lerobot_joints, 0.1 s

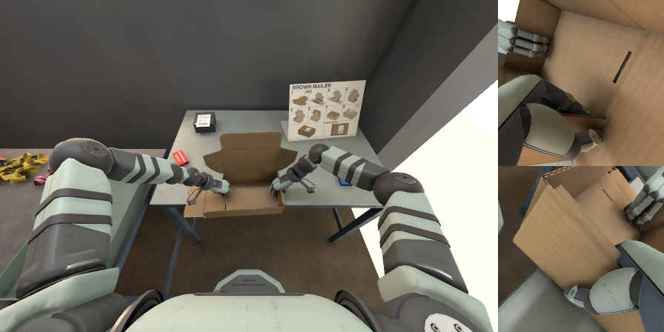R joints 78 34 83 74 58 -23 -140, 482 -137 799, -7 -9 -99, -7 99 -8, 4, tips 13 38 103, 17 54 105, 3 55 104, -10 55 102. L joints 103 26 26 95 -8 -11 -114, 492 116 795, 25 -1 -97, 3 100 0, 3, tips 12 -27 104, 16 -42 104, 6 -42 105, -13 -42 103. Torso joints 738. Base. Head 0 52. Camera 125 2 1465, 62 0 -79, 0 -100 0
{"right_j1.pos": 78.0, "right_j2.pos": 34.3, "right_j3.pos": 83.1, "right_j4.pos": 74.1, "right_j5.pos": 57.6, "right_j6.pos": -22.7, "right_j7.pos": -140.2, "right_grip.pos": 5, "right_thumb_x.pos": 12.9, "right_thumb_y.pos": 38.2, "right_thumb_z.pos": 103.2, "right_index_x.pos": 17.1, "right_index_y.pos": 54.3, "right_index_z.pos": 104.8, "right_middle_x.pos": 3.2, "right_middle_y.pos": 55.1, "right_middle_z.pos": 104.3, "right_ring_x.pos": -10.4, "right_ring_y.pos": 55.0, "right_ring_z.pos": 101.8, "left_j1.pos": 103.4, "left_j2.pos": 26.5, "left_j3.pos": 25.9, "left_j4.pos": 94.7, "left_j5.pos": -8.1, "left_j6.pos": -11.2, "left_j7.pos": -114.4, "left_grip.pos": 3, "left_thumb_x.pos": 12.4, "left_thumb_y.pos": -26.8, "left_thumb_z.pos": 104.3, "left_index_x.pos": 16.3, "left_index_y.pos": -41.8, "left_index_z.pos": 103.7, "left_middle_x.pos": 5.7, "left_middle_y.pos": -42.4, "left_middle_z.pos": 104.8, "left_ring_x.pos": -13.1, "left_ring_y.pos": -42.4, "left_ring_z.pos": 102.9, "t1.pos": 738.1, "forward.pos": 0.0, "left.pos": 0.0, "turn_left.pos": 0.0, "pan.pos": 0.1, "tilt.pos": 52.0}

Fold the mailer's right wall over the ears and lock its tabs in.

{"right_j1.pos": 77.1, "right_j2.pos": 33.5, "right_j3.pos": 82.2, "right_j4.pos": 71.3, "right_j5.pos": 57.9, "right_j6.pos": -24.2, "right_j7.pos": -140.9, "right_grip.pos": 0, "right_thumb_x.pos": 16.3, "right_thumb_y.pos": 64.2, "right_thumb_z.pos": 88.3, "right_index_x.pos": 16.9, "right_index_y.pos": 39.1, "right_index_z.pos": 99.1, "right_middle_x.pos": 3.5, "right_middle_y.pos": 49.7, "right_middle_z.pos": 101.6, "right_ring_x.pos": -10.2, "right_ring_y.pos": 52.2, "right_ring_z.pos": 100.9, "left_j1.pos": 103.2, "left_j2.pos": 26.3, "left_j3.pos": 26.3, "left_j4.pos": 94.8, "left_j5.pos": -7.9, "left_j6.pos": -10.3, "left_j7.pos": -113.5, "left_grip.pos": 22, "left_thumb_x.pos": 13.4, "left_thumb_y.pos": -19.8, "left_thumb_z.pos": 103.3, "left_index_x.pos": 16.3, "left_index_y.pos": -53.8, "left_index_z.pos": 104.7, "left_middle_x.pos": 6.7, "left_middle_y.pos": -54.4, "left_middle_z.pos": 105.8, "left_ring_x.pos": -12.1, "left_ring_y.pos": -53.4, "left_ring_z.pos": 101.9, "t1.pos": 737.3, "forward.pos": 0.1, "left.pos": -0.1, "turn_left.pos": 0.0, "pan.pos": 0.0, "tilt.pos": 52.0}
